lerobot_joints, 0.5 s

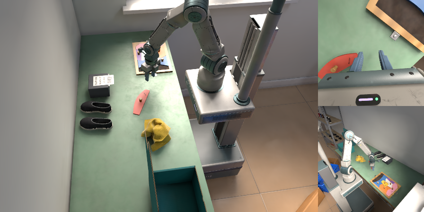R joints -29 22 -49 138 30 27 9, 387 -98 864, 4 -7 -100, -79 -61 1, 40. Torso joints 474. Base. Camera 535 1014 1936, -12 -63 -77, -99 16 1
{"j1.pos": -29.3, "j2.pos": 21.6, "j3.pos": -49.1, "j4.pos": 138.0, "j5.pos": 29.6, "j6.pos": 26.7, "j7.pos": 8.7, "grip.pos": 36, "t1.pos": 473.9, "forward.pos": 0.0, "left.pos": 0.0, "turn_left.pos": 0.0}

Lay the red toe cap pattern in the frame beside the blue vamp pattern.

{"j1.pos": -41.0, "j2.pos": 28.4, "j3.pos": -45.1, "j4.pos": 126.1, "j5.pos": 32.4, "j6.pos": 37.6, "j7.pos": 23.6, "grip.pos": 36, "t1.pos": 473.6, "forward.pos": -0.1, "left.pos": 0.0, "turn_left.pos": 0.0}
